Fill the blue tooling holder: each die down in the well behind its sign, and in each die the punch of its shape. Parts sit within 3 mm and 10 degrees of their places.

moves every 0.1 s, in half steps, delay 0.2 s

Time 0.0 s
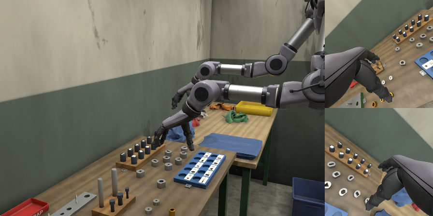C514 R527585600500600500410500544096t515488623i526605624m505606625r484606622l460602603e631530582 L511589480500600500590500456096t515512623i526395624m505394625r484394622l460398603e610535446

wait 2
Lr501511501l500502501
Lr504542494l505524507
Lr505563467l511553495
Lr503551447l512560467
Lr501522457l507538454
Lr500504479l502511466
Lr500501493l499499485
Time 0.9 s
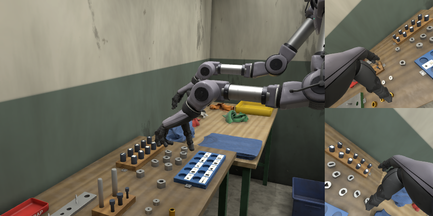C514 R527585600500600500410500544096t515488623i526605624m505606625r484606622l460602603e631530582 L511589480500600500590500456096t515512623i526395624m505394625r489460581l473460586e610535446

Lr500500495l500499493
R503492508499502498500
R506480523499506496500
R511466536499510492500
R514456546499514490500
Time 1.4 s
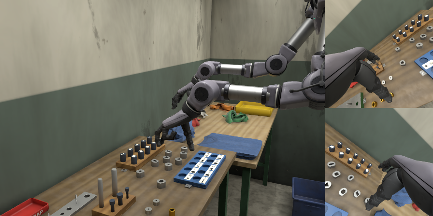C514 R528583602501600500411501545096t515488623i526605624m505606625r484606622l460602603e631530583 L511589480500600500590500456096t515512623i526395624m505394625r489460566l473462560e610535446

R520450550499516490500
R522448550497516491500
R521452541497516491500
R518458534497514491500
R511472519
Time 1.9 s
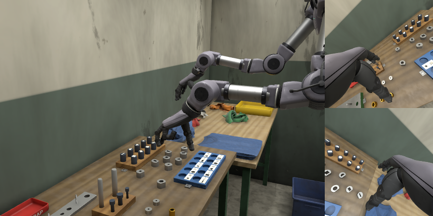C514 R533571614509600497418509557096t515488623i526605624m505606625r484606622l460602603e630529589 L511589480500600500590500456096t515512623i526395624m505394625r489460566l473462559e610535446

R505488509
R501498502501502497500
hold
R500500500500500500500
hold
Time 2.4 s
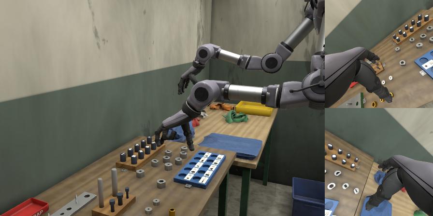C514 R535567616512599496421512560096t515488623i526605624m505606625r484606622l460602603e629528591 L511589480500600500590500456096t515512623i526395624m505394625r489460566l473462559e610535446

hold
hold
B502500496
B506499485
B512497471
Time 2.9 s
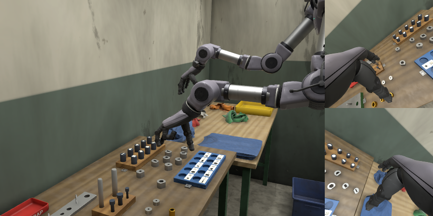C514 R535568617512599495421512560096t515488623i526605624m505606625r484606622l460602603e629528591 L511589480500600500590500456096t515512623i526395624m505394625r489460566l473462559e610535446

B519494456
R499498503 B524493444
B528492434
B531491427
B532490423
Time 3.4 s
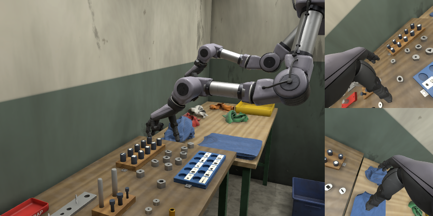C514 R546568648511599493434512574096t515488623i526605624m505606625r484606622l460602603e633528603 L496589519500600500580500440096t515512623i526395624m505394625r489460566l473462559e590535463

B532490424
B531491426
B528492433
B525493440
B520494452
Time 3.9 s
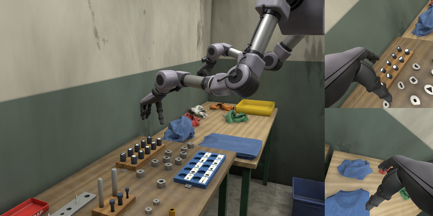C514 R567567684509599491453512587096t515488623i526605624m505606625r484606622l460602603e642528621 L488589570500600500563500423096t515512623i526395624m505394625r489460566l473462559e564535498

B514496466
B508498481
hold
hold
hold
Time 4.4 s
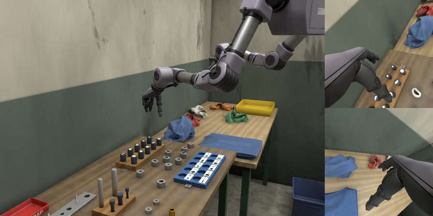C514 R580567698508599490463512592096t515488623i526605624m505606625r484606622l460602603e647528628 L489589593500600500555500416096t515512623i526395624m505394625r489460566l473462559e556535513

hold
hold
R500504500 L500504500
R500514500e500514500 L500514500e500514500
R500530500e500532500 L500530500e500532500
R502546499e500544500 L502544499e500544500
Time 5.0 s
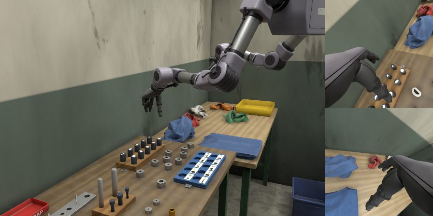C514 R579568698508599490463512592096t515488623i526605624m505606625r484606622l460602603e647529627 L489589593500600500555500416096t515512623i526395624m505394625r489460566l473462559e556536513

R500554500e502546499 L500554500e503546503
R500552500e502544499 L500552500e503546503
R500548500e500546500 L500548500e501546502
R500542500e500544500 L500542500e500544500
R500542500e500544500 L500544500e500544500
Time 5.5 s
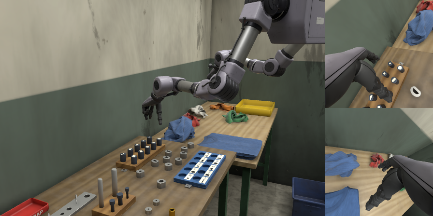C514 R579580698508599490463512592096t515488623i526605624m505606625r484606622l460602603e647541627 L489601593500600500555500416096t515512623i526395624m505394625r489460566l473462559e557547514

R500542500e500542500 L500542500e500542500
R500542500e500542500 L499542498e500542500
R500540500e500542500 L499538498e497542499
R500528500e498542501 L500530500e496540495
R500514500
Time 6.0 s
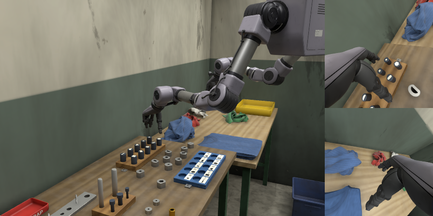C514 R579592698508599490463512592096t515488623i526605624m505606625r484606622l460602603e647552627 L489614593500600500555500416096t515512623i526395624m505394625r489460566l473462559e557559513

hold
hold
hold
hold
L507502485t500499500i500501500m500501500
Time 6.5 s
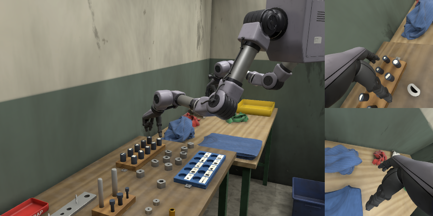C514 R579594698508599490463512592096t515488623i526605624m505606625r484606622l460602603e647555627 L489615593500600500555500416096t515512623i526395624m505394625r489460566l473462559e556561513

R500500500 L513504466500502500500t500496501i500504501m500505500
L522508443t500492501i499507501m500508500
L528510429500504500500t500490501i499510501m500510500
L534512416500506500500t500489500i499511500m500511500
L536514411500506500500t500490500i499510500m500511500
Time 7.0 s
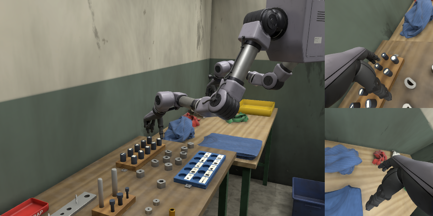C514 R579594698508599490463512592096t515488623i526605624m505606625r484606622l460602603e647555627 L492616585500600500554500416091t515506624i525401626m505400625r489460566l473462559e557557500

L538520408500506500500t500489500i499510500m500511500
L538526410499506498500t500493500i499510500m500511500
L536530415499506498500t500494500i500504500m500505500
L530534424502506499500t500495500i500503500m500505500
L525542438i500503500
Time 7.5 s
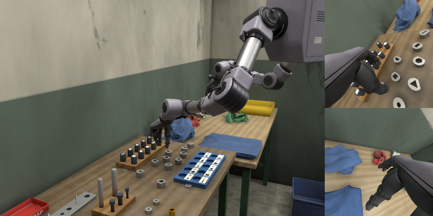C514 R579594698508599490463512592096t515488623i526605624m505606625r484606622l460602603e647555627 L501621562500600499549500413059t515491624i524417626m505417625r489460566l473462559e557542478

L518544455500502500500t500498500i500501500m500502500
L511540477t500491499i500505499m500505499r500500498l500500499
L503530490t500498500i500501500m500501500r500500499l500501500
L499518498500502500500t500494500i500504500m500503500l500500499
L500506500t500503500i500499500m500498500r500500501l500500501
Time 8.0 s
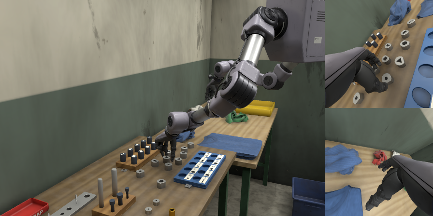C514 R579594698508599490463512592096t515488623i526605624m505606625r484606622l460602603e647555627 L506631550500600500547500412046t515484624i523421625m505422625r489460565l473462559e562542475

Lm500498500
hold
L500504500t500498500i500502500m500502500
L498518501t500495500i500505500m500505500
L498534501
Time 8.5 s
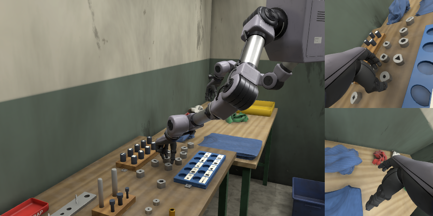C514 R579594698508599490463512592096t515488623i526605624m505606625r484606622l460602603e647555627 L506633550500600500546500411048t515485624i523421625m505421625r489460566l473462560e562542475

L499540503t500496500i500505500m500505500
L501534502t500496500i500505500m500505500
L500520500498502501500i500505500m500505500
Lt500497500i500505500m500505500
Lt500497500i500505500m500505500
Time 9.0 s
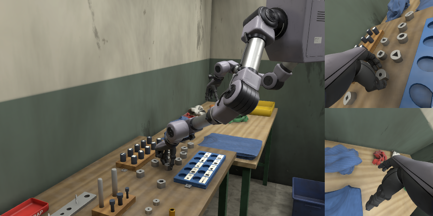C514 R579594698508599490463512592096t515488623i526605624m505606625r484606622l460602603e647555627 L506640550500600500546500411035t515479624i523429625m505429625r489460566l473462560e565549480

Lt500497500i500505500m500505500
Lt500501500i500505500m500505500
Li500499500m500502500
L500500500t500492499i500503499m500502499r500500499l500500499
Lt501482496i500506498m500505498r500500497l500500497
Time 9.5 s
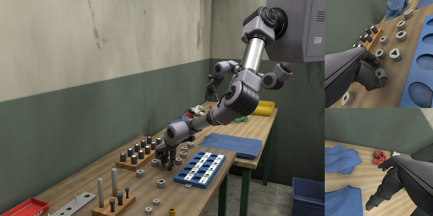C514 R579594698508599490463512592096t515488623i526605624m505606625r484606622l460602603e647555627 L506641550500600500545500411028t515478624i522435626m505435625r489460566l473462560e565549481

Li499507498
Li499509498m500507498r500500497l500500497
Lr500500497l500500498
Lm500507497l500500498
L500498500t502485496r500500497l500500498
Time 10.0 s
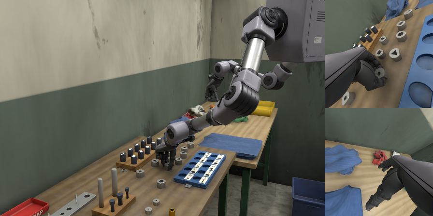C514 R579594698508599490463512592096t515488623i526605624m505606625r484606622l460602603e647555627 L506641550500600500545500411025t515475624i522434625m505435625r489460562l473462556e565549481

L500484500500496500500
L502468495500490500500t502484496r500499497l500499498
L513454476500474500500
L525448457499460498500t502483496i499510497m500508497r500499498l500499498
L538460440500450500500t502481495i499511497r500499498l500499498
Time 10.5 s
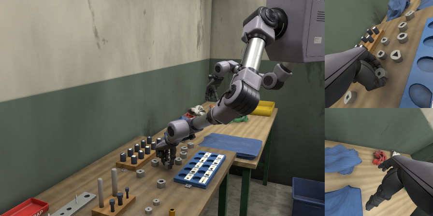C514 R579594698508599490463512592096t515488623i526605624m505606625r484606622l460602603e647555627 L506636549500600499550500413025t515475624i522435626m505436625r488459558l473462553e566545476

L545478429502444499500t502479494i499512496m500509496
L550494425502442499500r500499499l500499499
L547500428503450501500l500499499
L537508442501460502500
L523520464500478500500
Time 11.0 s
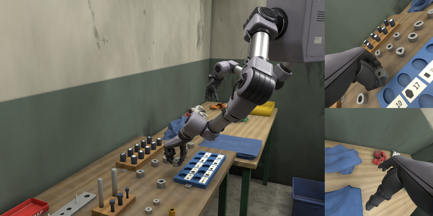C514 R579594698508599490463512592096t515488623i526605624m505606625r484606622l460602603e647555627 L518629531500600500585500447024t515475624i522435625m505436625r488458556l472460551e575533463

L509522488500490500500
L501514497500498500500
hold
hold
hold
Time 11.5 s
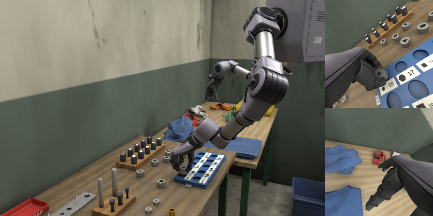C514 R579594698508599490463512592096t515488623i526605624m505606625r484606622l460602603e647555627 L521633526500600500590500456024t515475624i522435625m505436625r488458556l472460550e580535463

L497504497501496497500
L496510495503492497500
L497516497504494499500
L500518500
L501512502
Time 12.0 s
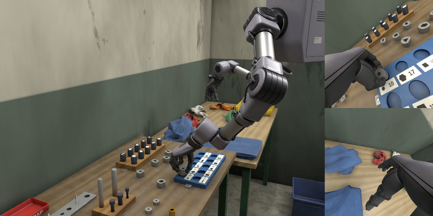C514 R579594698508599490463512592096t515488623i526605624m505606625r484606622l460602603e647555627 L520635526501600501591499459024t515475624i522435625m505436625r488458556l472460550e580537464

L500504500
Lt504479494m500509497r500499500
hold
L500500500t503484496i499509498m500507498
L500502500t500494499i500503499m500502499r500501500
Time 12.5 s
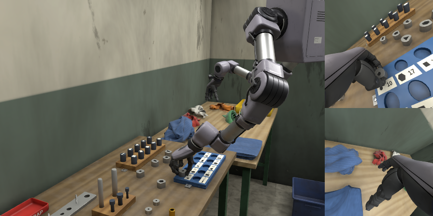C514 R579594698508599490463512592096t515488623i526605624m505606625r484606622l460602603e647555627 L520637526501600502591500460024t515475624i522435625m505436625r488457556l472460550e581538465

L500504500t499500500i500500499m500499500
Lt499501500i500499500
L500498500m500499500
L500486500t500501500i500499500m500499500
L497472503t500503500i500497500m500497500
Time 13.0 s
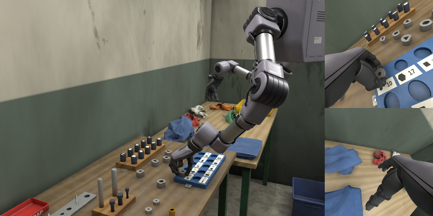C514 R579594698508599490463512592096t515488623i526605624m505606625r484606622l460602603e647555627 L520637526501600502591500460028t515477624i522433626m505434625r488458556l472460550e581538465

L478462523t500507500i501493500m500491500r500501503l500501502
L457462547t500509500i501490500m500489500r500501505l500501504
L437474573i501491500m500490500r500502508l500501504
L425488588498500501500t500503500r500501506l500501505
L421498594r500501505l500501504
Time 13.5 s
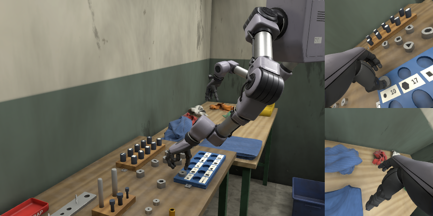C514 R579594698508599490463512592096t515488623i526605624m505606625r484606622l460602603e647555627 L512629534501600502591500460047t515486624i523423625m505423625r489459561l473461554e574538467

L419500594496500501500l500501504
L426500584
L440502570
L462512543
L480520522
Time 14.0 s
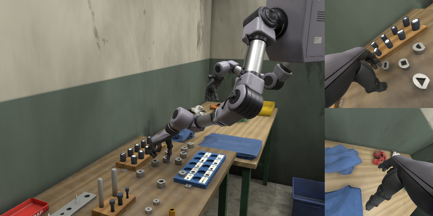C514 R579594698508599490463512592096t515488623i526605624m505606625r484606622l460602603e647555627 L495629555501600500591499460050t515486624i523421625m505421625r489460566l473462559e567555488

L492514507
hold
hold
hold
L500518500501500502500t500498500i500502500m500502500
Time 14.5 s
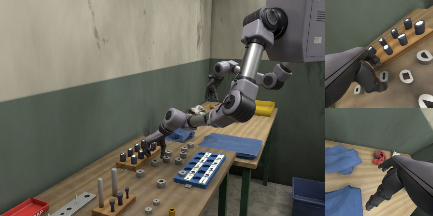C514 R579594698508599490463512592096t515488623i526605624m505606625r484606622l460602603e647555627 L491632559501600500591499460050t515486624i523421625m505421625r489460566l473462559e567558494

L500534500t500495500i500505500m500505500
L502540499t500495500
L502534499t500495500i500505500m500505500
L500520500t500496500i499505500m500505500
Lt500496500i499505500m500505500
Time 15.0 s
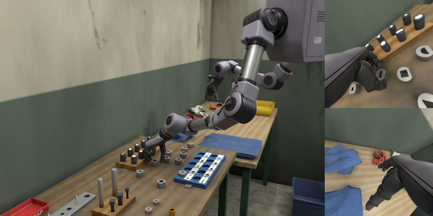C514 R579594698508599490463512592096t515488623i526605624m505606625r484606622l460602603e647555627 L491639559500600500591500460040t515481624i523426625m505426625r489460566l473462559e569561498

Lt500496500i499506500m500505500
Lt500496500i499506500m500505500
Lt500501500i500501500m500501500
Lt501492499i500503499m500503499r500500499
Lt501483496i500507498m500506497r500500497l500500498
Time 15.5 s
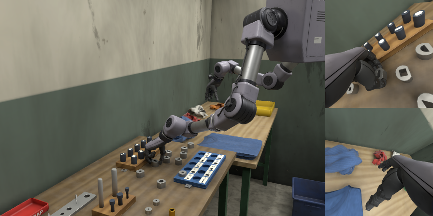C514 R579594698508599490463512592096t515488623i526605624m505606625r484606622l460602603e647555627 L491640560500600500591500460032t515479625i522432626m505431626r489460566l473462559e569561498

Lt502477494i499510497m500509496
Lr500500497l500500497
Lt502479494i499512497m500511496r500500497
Ll500500498
Lr500500497l500500498
L500496500
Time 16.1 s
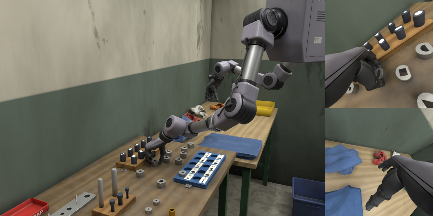C514 R579594698508599490463512592096t515488623i526605624m505606625r484606622l460602603e647555627 L491640559500600500591500460028t515476624i522433625m505432625r489460561l473462556e570561498

L500484500500504500500i499511497r500499497l500499498
L504468501500508500500
L527454505500522500500l500499498
L555446510500536500500r500499499l500499498
L586456514500552500500
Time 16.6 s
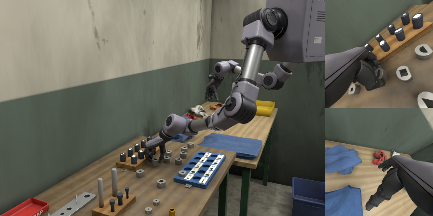C514 R579594698508599490463512592096t515488623i526605624m505606625r484606622l460602603e647555627 L492636560500600500590500456028t515476624i522433625m505432625r488459557l473461553e569559493

L607470520500566500500
L621484523499574498500r500499499l500499499
L621494523499576498500
L616498523501574497500
L616500521501568497500
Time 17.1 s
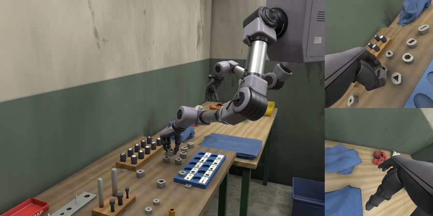C514 R580594698508599490463512592096t515488623i526605624m505606625r484606622l460602603e647555627 L516627564499600499555500417028t515476624i522433625m505432625r488458556l472460551e576553481

L600508518501554497500
L580516516501540497500
L548524510501524497500
L519526506
L503520501
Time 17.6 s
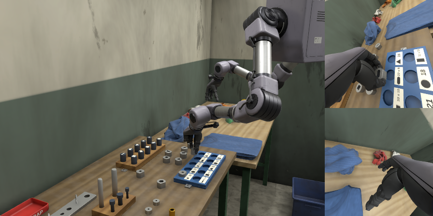C514 R579594698508599490463512592096t515488623i526605624m505606625r484606622l460602603e647555627 L542629568500600500509500400028t515476624i522433625m505432625r488458556l472460551e586555482

hold
L500500500500500500500
hold
L500500500
L500506500499500496500
L500510500495500493500
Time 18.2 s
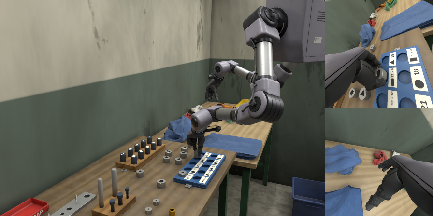C514 R579594698508599490463512592096t515488623i526605624m505606625r484606622l460602603e647555627 L543633569500600500507500400028t515476624i522433625m505432625r488458556l472460551e587556483

L498514501
L499514503
L500512500
hold
hold
